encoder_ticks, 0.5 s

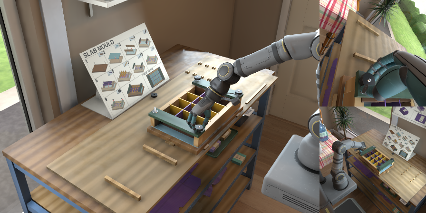R joints 7 8 19 119 44 35 -78, 439 162 115, 0 0 -100, 55 84 0, 20, tips 13 23 104, 19 56 105, 4 54 105. Torso joints 541. Base. Camera -44 1048 879, 49 -67 -56, -81 -59 -1
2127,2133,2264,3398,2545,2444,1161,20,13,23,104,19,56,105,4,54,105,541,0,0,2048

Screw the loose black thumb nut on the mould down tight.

2054,2070,2253,3468,2373,2274,1578,5,19,58,87,18,38,99,4,39,97,541,0,0,2048
